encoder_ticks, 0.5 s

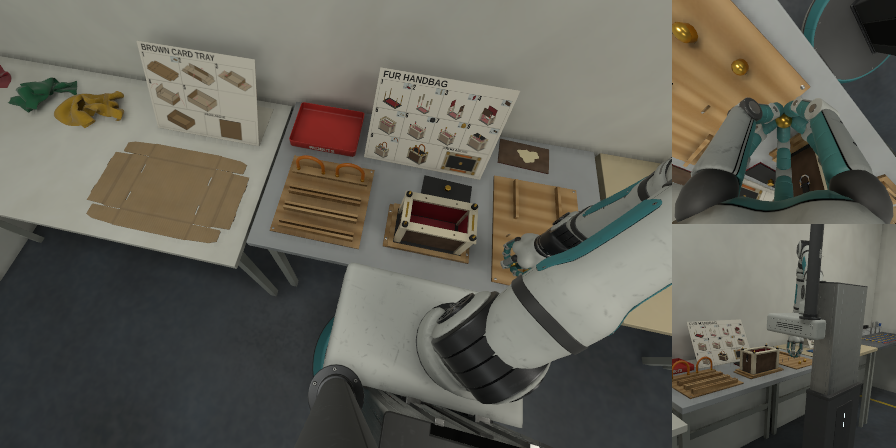R joints 39 42 127 1 11 -122, 357 -241 76, 0 0 -100, 14 99 0, 15, tips 0 -14 147, 14 -5 146, 9 12 146, -10 13 147, -15 -4 146. Torso joints 874. Base. Camera -1 198 938, 38 9 -92, 24 -97 0
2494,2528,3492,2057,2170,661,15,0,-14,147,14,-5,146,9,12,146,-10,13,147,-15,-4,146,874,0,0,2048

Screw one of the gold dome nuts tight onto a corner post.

2345,2315,3610,2054,2267,326,0,0,6,134,-10,6,129,-7,-8,129,7,-9,128,12,1,128,874,0,0,2048
